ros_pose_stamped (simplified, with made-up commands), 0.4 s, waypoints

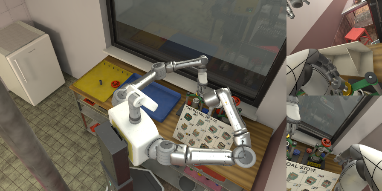R 534 -180 1254, 0 0 -100, 100 0 0, 104, tips 9 -10 133, 25 112 135, 6 113 135, -11 113 131. L 731 113 1078, 1 -2 -100, 52 86 -1, 28, tips 15 -28 134, 26 -72 135, 7 -72 135, -10 -44 62. Base. Camera -354 -675 2407, 39 55 -74, 82 -58 -1
right_pose: {position: {x: 0.5336, y: -0.1805, z: 1.2535}, orientation: {x: -0.707, y: -0.707, z: 0.001, w: 0.001}}
right_gripper: {position: 0.1037}
right_thumb: {thumb_x: 0.0088, thumb_y: -0.0100, thumb_z: 0.1331}
right_index: {index_x: 0.0249, index_y: 0.1123, index_z: 0.1349}
right_middle: {middle_x: 0.0065, middle_y: 0.1127, middle_z: 0.1353}
right_ring: {ring_x: -0.0113, ring_y: 0.1131, ring_z: 0.1313}
left_pose: {position: {x: 0.7310, y: 0.1126, z: 1.0783}, orientation: {x: 0.268, y: 0.963, z: -0.007, w: 0.006}}
left_gripper: {position: 0.0281}
left_thumb: {thumb_x: 0.0148, thumb_y: -0.0276, thumb_z: 0.1339}
left_index: {index_x: 0.0257, index_y: -0.0715, index_z: 0.1350}
left_middle: {middle_x: 0.0069, middle_y: -0.0721, middle_z: 0.1348}
left_ring: {ring_x: -0.0103, ring_y: -0.0444, ring_z: 0.0616}
base: {forward: 0.0000, left: 0.0000, turn_left: 0.000}

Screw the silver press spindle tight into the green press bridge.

right_pose: {position: {x: 0.5323, y: -0.1771, z: 1.2549}, orientation: {x: -0.707, y: -0.707, z: 0.001, w: 0.001}}
right_thumb: {thumb_x: 0.0088, thumb_y: -0.0099, thumb_z: 0.1331}
right_middle: {middle_x: 0.0065, middle_y: 0.1127, middle_z: 0.1354}
right_ring: {ring_x: -0.0114, ring_y: 0.1130, ring_z: 0.1314}
left_pose: {position: {x: 0.7280, y: 0.1163, z: 1.0791}, orientation: {x: -0.136, y: 0.991, z: -0.005, w: 0.003}}
left_gripper: {position: 0.0287}
left_thumb: {thumb_x: 0.0148, thumb_y: -0.0286, thumb_z: 0.1329}
left_index: {index_x: 0.0257, index_y: -0.0739, index_z: 0.1350}
left_middle: {middle_x: 0.0069, middle_y: -0.0736, middle_z: 0.1348}
left_ring: {ring_x: -0.0109, ring_y: -0.0451, ring_z: 0.0609}
base: {forward: 0.0001, left: -0.0001, turn_left: -0.001}
